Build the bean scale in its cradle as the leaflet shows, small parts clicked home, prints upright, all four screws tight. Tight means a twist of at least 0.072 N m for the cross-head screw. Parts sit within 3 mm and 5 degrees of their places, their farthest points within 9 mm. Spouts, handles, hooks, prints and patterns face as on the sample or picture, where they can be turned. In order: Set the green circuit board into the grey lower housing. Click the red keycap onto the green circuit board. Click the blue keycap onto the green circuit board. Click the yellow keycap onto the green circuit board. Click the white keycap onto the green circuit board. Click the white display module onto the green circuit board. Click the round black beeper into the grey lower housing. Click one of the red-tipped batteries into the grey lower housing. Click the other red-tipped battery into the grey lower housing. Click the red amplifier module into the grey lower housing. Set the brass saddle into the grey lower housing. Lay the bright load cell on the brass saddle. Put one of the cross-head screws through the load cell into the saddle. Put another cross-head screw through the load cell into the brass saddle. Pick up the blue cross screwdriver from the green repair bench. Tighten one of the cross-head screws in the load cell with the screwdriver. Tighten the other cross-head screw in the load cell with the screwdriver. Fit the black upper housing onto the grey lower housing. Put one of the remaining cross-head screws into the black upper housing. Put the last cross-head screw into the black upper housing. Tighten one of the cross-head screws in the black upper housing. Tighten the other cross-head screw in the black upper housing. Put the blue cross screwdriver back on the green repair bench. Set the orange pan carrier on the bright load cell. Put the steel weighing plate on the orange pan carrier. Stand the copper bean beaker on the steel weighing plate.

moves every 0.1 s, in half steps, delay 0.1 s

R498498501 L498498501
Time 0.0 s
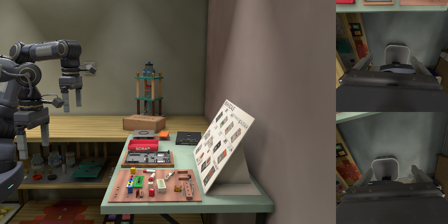C510 R398565450500600500493500400110e327491420 L405545520500600500493500400110e338491561

R498496501 L498494501
R498486501e502488499 L498486501e502488499
R498472501e500472500 L497472499e500472500
R497458499e500460500 L497460499e500460500
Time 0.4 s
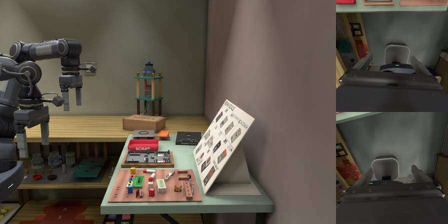C510 R398564450500600500493500400110e327491420 L405544520500600500493500400110e338490561

R498450501e500456500 L497450499e502456499
R498446501e500456500 L498446501e502456499
R498448501e500456500 L498448501e502456499
R498452501e500456500 L498452501e502456499
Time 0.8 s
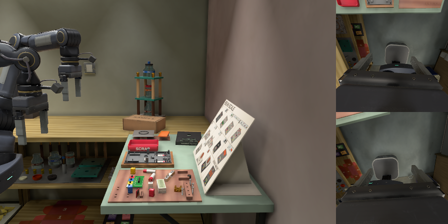C510 R398553450500600500493500400110e327482420 L405533520500600500493500400110e338482561

R497456499e501458502 L497456499e502458499
R497460499e501458502 L498460501e500458500
R498456501e502456499 L498458501e500456500
R498458501e502456499 L496456502e500454500
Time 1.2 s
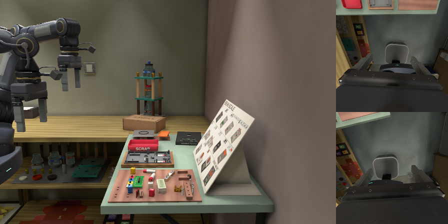C510 R398545450500600500493500400110e327473420 L405525520500600500493500400110e338473561

R498454501e502456499 L497454499e500456500
R498454501e501456502 L497454499e502456499
R497454499e500456500 L498456501e502456499
R497456499e500456500 L498456501e500456500
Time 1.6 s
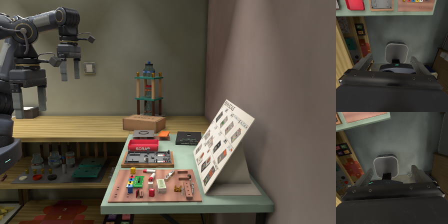C510 R398535450500600500493500400110e327464420 L405515520500600500493500400110e338464561

R497456499e502456499 L498456501e500456500
R498464501e503456501 L497462499e500456500
R498478501e504466500 L498476501e500466500
hold
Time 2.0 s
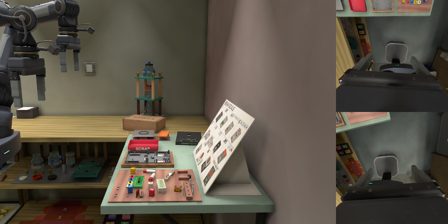C510 R398527450500600500493500400110e327455420 L405507520500600500493500400110e338455561

hold
hold
hold
hold
L496498500
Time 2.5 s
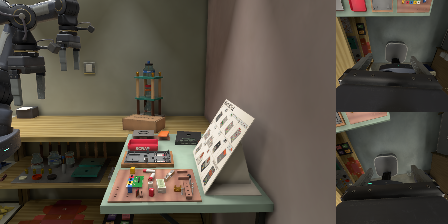C510 R398527450500600500493500400110e327453420 L405506520500600500493500400110e338452561

B505503499
B513507498
R501498502 B523512496
B532517495
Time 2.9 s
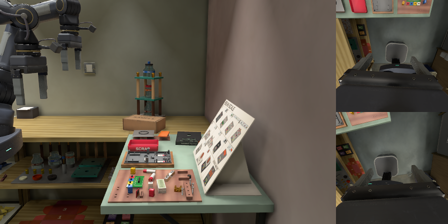C510 R401526451500600500493500400110e329453421 L407506521500600500493500400110e340452562

L503500503 B540521493
B547525492
B553528491
B557530491
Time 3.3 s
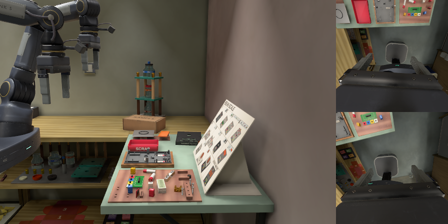C510 R418526456500600500491500400110e344453427 L426506526500600500491500400110e358452568

B561531490
B563532490
B564533490
B564534490
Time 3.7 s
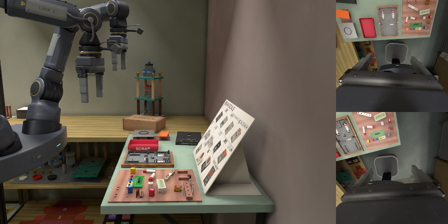C510 R443526464500600500488500401110e368453437 L453506534500600500488500401110e385452577

B562533490
B560531490
B555528490
B549525492
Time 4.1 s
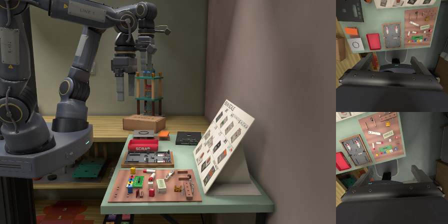C510 R469526472500600500485500401110e392453446 L481506541500600500485500401110e414452586

B541522493
B533518495
B525514496
B516508497
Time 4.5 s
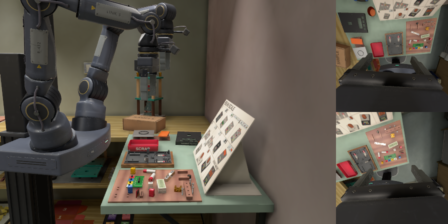C510 R485526476500600500483500401110e409453452 L498506545500600500483500401110e434452592

hold
hold
hold
hold
